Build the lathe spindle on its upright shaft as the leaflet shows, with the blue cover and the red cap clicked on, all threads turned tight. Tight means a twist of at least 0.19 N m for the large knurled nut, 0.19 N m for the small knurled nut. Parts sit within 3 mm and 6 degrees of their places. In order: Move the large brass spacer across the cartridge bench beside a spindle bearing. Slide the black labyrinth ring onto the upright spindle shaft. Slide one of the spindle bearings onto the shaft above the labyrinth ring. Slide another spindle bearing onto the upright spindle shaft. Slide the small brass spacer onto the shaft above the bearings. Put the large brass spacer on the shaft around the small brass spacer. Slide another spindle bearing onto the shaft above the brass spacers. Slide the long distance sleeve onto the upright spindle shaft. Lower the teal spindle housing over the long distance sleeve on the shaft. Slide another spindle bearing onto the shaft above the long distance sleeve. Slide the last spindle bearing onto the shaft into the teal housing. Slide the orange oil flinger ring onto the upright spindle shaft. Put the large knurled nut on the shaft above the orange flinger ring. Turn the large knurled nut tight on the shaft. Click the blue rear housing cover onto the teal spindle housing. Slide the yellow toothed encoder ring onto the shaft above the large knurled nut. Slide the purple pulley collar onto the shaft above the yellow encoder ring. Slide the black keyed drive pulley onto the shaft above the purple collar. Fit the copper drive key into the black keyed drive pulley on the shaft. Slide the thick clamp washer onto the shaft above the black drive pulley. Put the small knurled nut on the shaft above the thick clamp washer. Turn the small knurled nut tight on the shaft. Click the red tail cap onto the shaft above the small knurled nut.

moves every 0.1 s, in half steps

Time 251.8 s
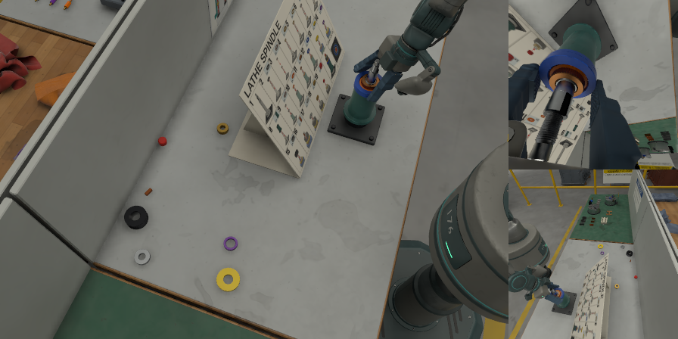C562 R573737427467593484534496406076e608590405

R501502496492500499513
R502500494
R502500494
hold
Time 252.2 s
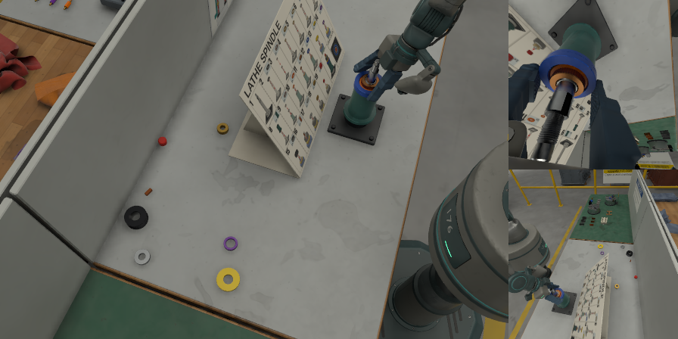C562 R573737427467593484534495406076e609590405

hold
hold
hold
hold
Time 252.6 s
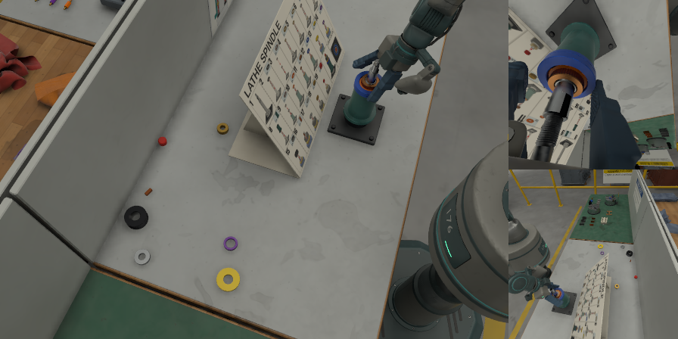C562 R573737426467593482534493406089e609591405

hold
R503498497
R504498495
R502498492
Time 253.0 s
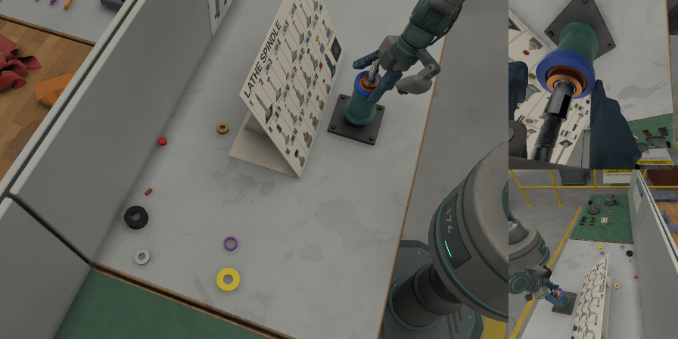C562 R574737426467593481534493406089e609591405

hold
hold
R502498499
R504494499
R508476502
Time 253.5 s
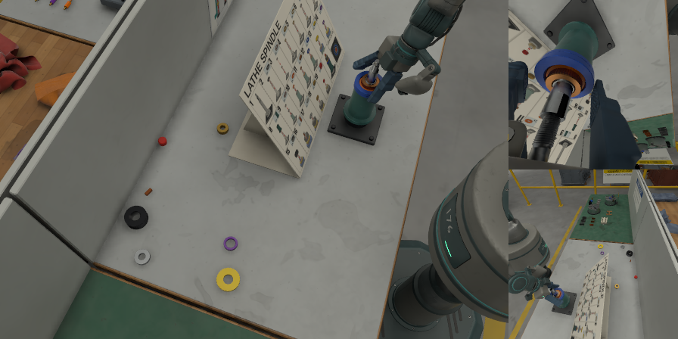C562 R574737426467593481534493406089e609590405

R513454504
R515432507
R506416502501496502500
R480412482505490506500
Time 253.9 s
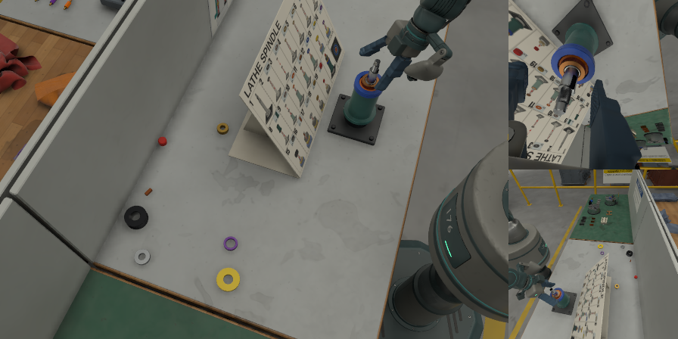C562 R576724427467592481535494406089e614581397

R452424460508486507500
R429458437504486506500
R420494425499486504500
R421520421495488502500
